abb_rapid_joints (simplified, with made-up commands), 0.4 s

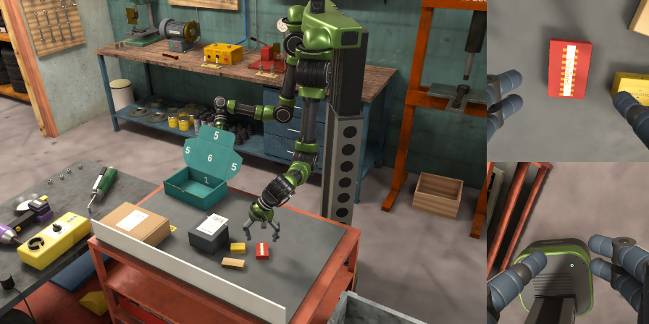R joints 13 3 98 47 -103 88, 490 -216 858, 7 10 -99, -3 -99 -10, 36, tips 0 -27 146, 12 26 146, -12 26 147. L joints 66 8 104 37 -93 119, 326 600 914, 0 0 -100, 100 -5 0, 79, tips 0 49 145, 12 -47 147, -12 -47 147. Torso joints 674. Base. Camera 402 1793 1968, -1 -86 -52, -100 4 -4
T_ROB_R: MoveAbsJ [12.9,2.9,98.2,47.2,-102.7,87.6], v10, fine, tool0;
T_ROB_R: g_MoveTo 35.9;
T_ROB_R: Set_thumb [0.0,-27.1,145.8];
T_ROB_R: Set_index [11.5,25.7,146.1];
T_ROB_R: Set_middle [-11.5,26.1,146.7];
T_ROB_L: MoveAbsJ [65.6,7.5,103.8,37.0,-93.2,119.5], v10, fine, tool0;
T_ROB_L: g_MoveTo 78.5;
T_ROB_L: Set_thumb [0.0,48.5,145.2];
T_ROB_L: Set_index [11.5,-47.0,146.9];
T_ROB_L: Set_middle [-11.5,-47.2,146.6];
Set_torso [674.1];
Set_base [0.0,0.0,0.0];

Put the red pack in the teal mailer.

T_ROB_R: g_MoveTo 36.1;
T_ROB_R: Set_thumb [0.0,-27.9,145.6];
T_ROB_R: Set_index [11.5,25.8,146.0];
T_ROB_R: Set_middle [-11.5,26.2,146.7];
T_ROB_L: MoveAbsJ [65.5,5.9,97.0,36.8,-86.3,114.9], v150, fine, tool0;
T_ROB_L: g_MoveTo 71.5;
T_ROB_L: Set_thumb [0.0,41.9,145.2];
T_ROB_L: Set_index [11.5,-42.6,146.9];
T_ROB_L: Set_middle [-11.5,-42.8,146.6];
